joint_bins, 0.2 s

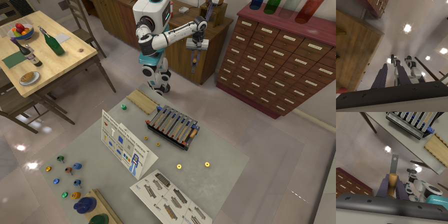R joints 121 61 -106 101 106 -98 -55, 439 -332 313, 0 0 -100, -100 -8 0, 21. L joints 114 51 -102 91 -65 103 55, 436 282 311, -21 -5 -98, 24 -97 0, 33. Torso joints 400. Base. Camera 514 -1124 986, -18 47 -86, 96 28 -5

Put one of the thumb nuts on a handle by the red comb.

128 128 128 128 128 128 128 0 128 128 128 128 128 128 128 66 128 174 125 105
